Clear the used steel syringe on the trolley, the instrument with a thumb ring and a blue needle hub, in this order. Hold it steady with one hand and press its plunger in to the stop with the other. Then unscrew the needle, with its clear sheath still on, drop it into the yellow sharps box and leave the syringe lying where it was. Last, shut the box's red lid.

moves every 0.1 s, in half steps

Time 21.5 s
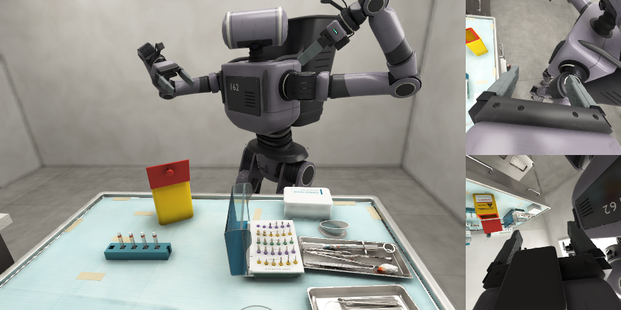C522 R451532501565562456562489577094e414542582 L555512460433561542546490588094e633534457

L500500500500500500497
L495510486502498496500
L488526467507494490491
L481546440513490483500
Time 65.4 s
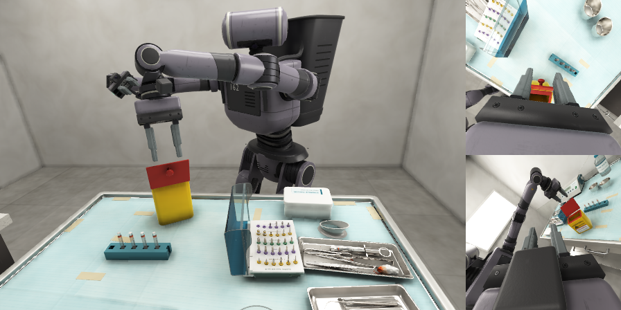C522 R411525475561502421437562453030e414537580 L461556380511594469405500468042e519517427

hold
hold
hold
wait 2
L500498497
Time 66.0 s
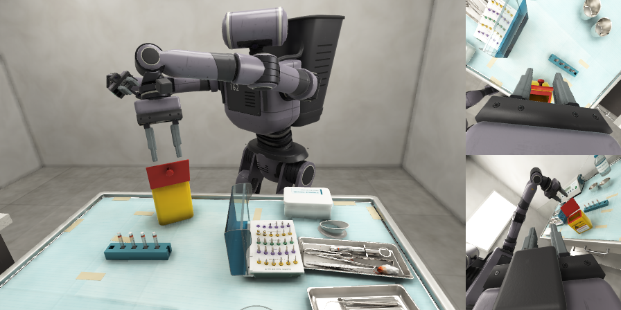C522 R411524475561502421437562453030e414537580 L461556379510594469405500468042e519517427

hold
L500500500
hold
L500504500
L502516496
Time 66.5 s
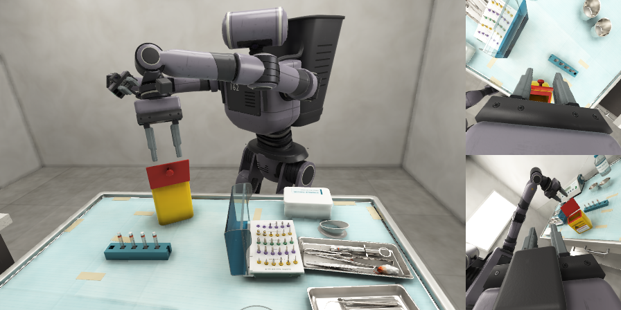C522 R411524475561502421437562453030e414537580 L461556379510594469405500468042e519517427

L503534493
L502546496
L500548503
L496530518
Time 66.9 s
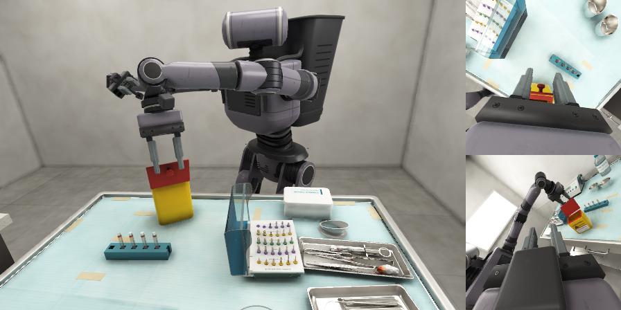C522 R411524475561502421437562453030e414537580 L461564379510594469405500468042e520521425

L489506530
L484488543
L481486553
L480494558
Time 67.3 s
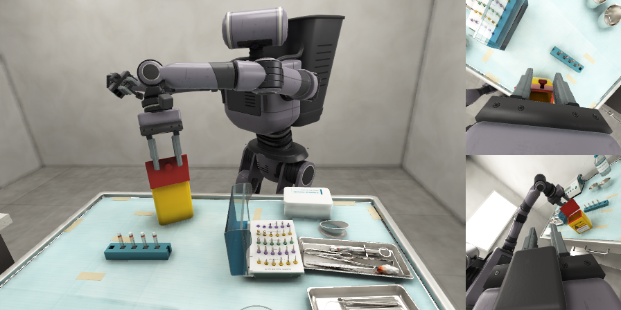C522 R411524475561502421437562453030e414537580 L458564387510594468405500468042e520520425

L479502560503500500500
L478512558
L480520551
L484528543
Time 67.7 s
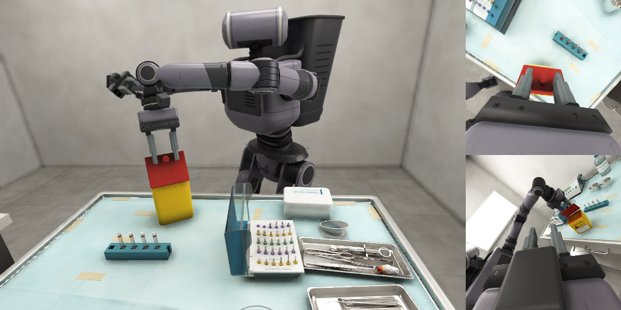C522 R411524475561502421437562453030e414537580 L454566399510595469405500468042e518520426

L487532537
L488538531e489508505
L490540524
L493536515
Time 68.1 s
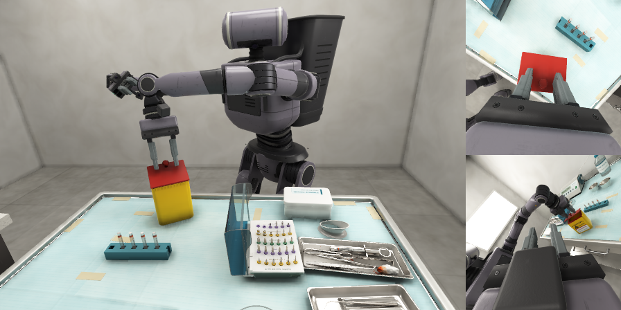C522 R411524475561502421437562453030e414537580 L451573405510595469405500468042e516522427

L497532510
L498524504
L500520503
L500518500
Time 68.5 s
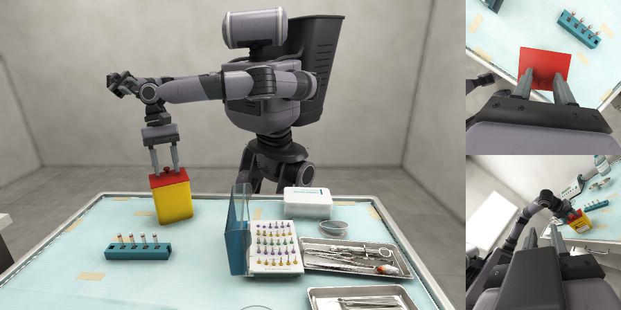C522 R411524476561502421437562453030e414537580 L450578406510595469405500468042e516524427

L500520500
L500522500
L500526500
L500530500
L500532500
hold
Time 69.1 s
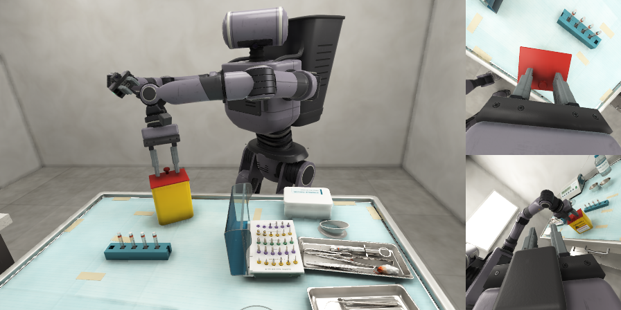C522 R412524476561502421437562453030e414537580 L450578406510594469405499468042e516525427

hold
L500512500502502499503
L501488502502502499510
L508452504
L516414508498500501522
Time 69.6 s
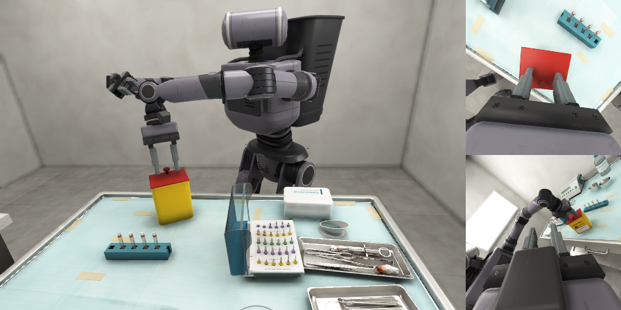C522 R411525475561502421437562453030e414538580 L451575407511595469405501469042e517523427

L531400519
L544406527500500500505
L544426527
L534448520
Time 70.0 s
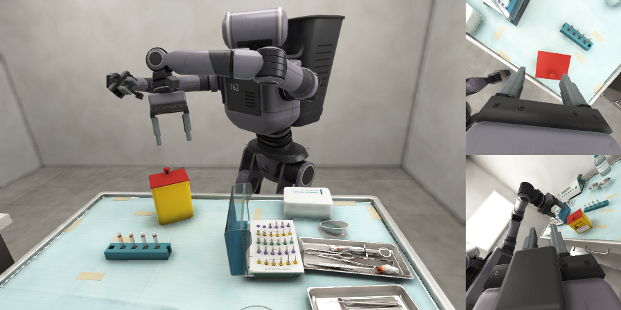C522 R411524475561502421437562453030e414537580 L459556412510594469405499469070e524513425

L518472512
hold
hold
hold
hold
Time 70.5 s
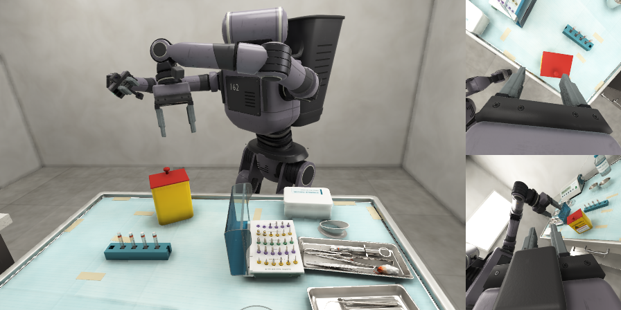C522 R411524475561502421437562453030e414537580 L461552413510595469405500469070e526511424

hold
L498502501
hold
L498502501
hold
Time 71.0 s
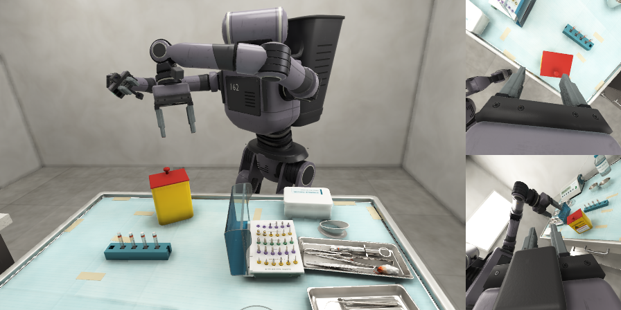C522 R411524475561502421437562453030e414537580 L461552414510595469405500469070e525511424

hold
hold
hold
hold
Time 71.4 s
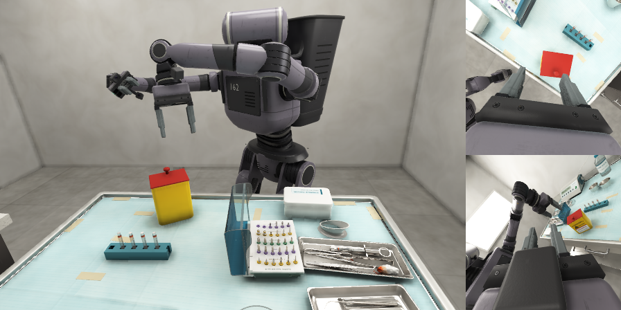C522 R411524475561502421437562453030e414537580 L461552414510595469405500469070e525511425

hold
hold
hold
hold
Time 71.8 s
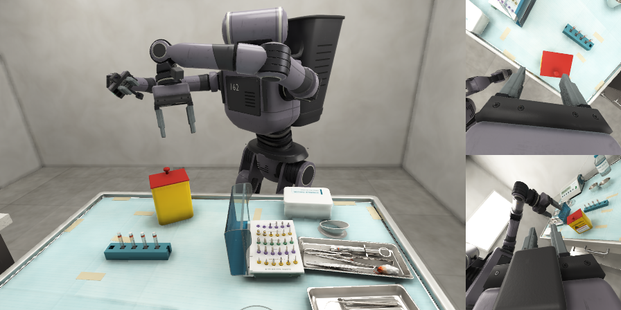C522 R411524475561502421437562453030e414537580 L461552414510595469405500469070e525511425

done
